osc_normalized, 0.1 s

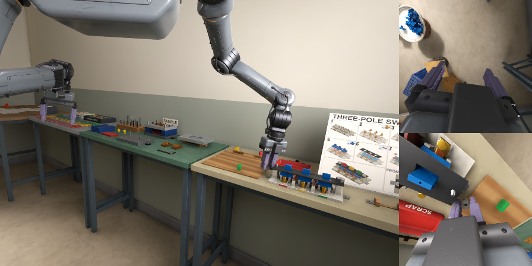R 244 -532 31, 8 11 -99, -18 98 9, 23. L 314 358 177, 10 20 -97, 38 -91 -15, 94. Base. Camera -573 -210 334, 98 -4 -21, -3 -100 5

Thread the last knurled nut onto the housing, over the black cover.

[0.000, -0.005, 0.101, 0.000, 0.000, 0.000, 1.00, 0.000, 0.000, 0.000, 0.000, 0.000, 0.000, -1.00, 0.000, 0.000, 0.000]
